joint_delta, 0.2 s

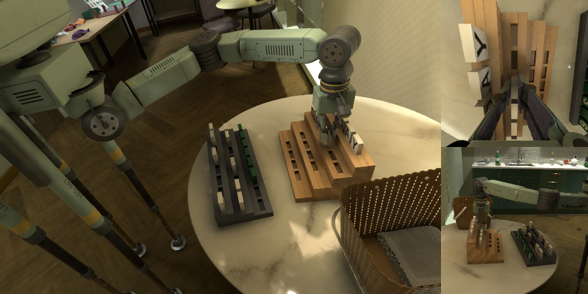R joints -30 100 90 73 81 93 52, 839 -69 876, 0 0 -100, -100 8 0, 11. Torso joints 618. Base. Camera 596 -577 1346, -9 75 -65, 98 -6 -19

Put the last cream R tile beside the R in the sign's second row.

R501500500497499502502489 B500500500
